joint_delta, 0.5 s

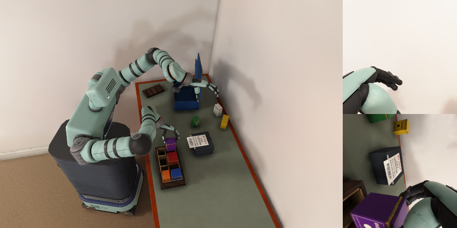R joints 129 34 -95 115 106 -119 117, 494 -24 909, 20 -57 -80, 94 34 -1, 47, tips 13 9 105, 19 69 105, 5 69 105. L joints 138 51 -79 82 91 -86 100, 660 40 1208, 47 -17 -87, -88 -11 -45, 75, tips 13 4 105, 20 -83 106, 6 -82 105. Torso joints 126. Base. Camera 609 -734 1956, -10 65 -75, 99 15 0

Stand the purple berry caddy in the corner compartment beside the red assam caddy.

R470479474501459510524485t501523496i499488499m500489498 L500500500500500500500499t500499500i500501500m500500500 B500500500
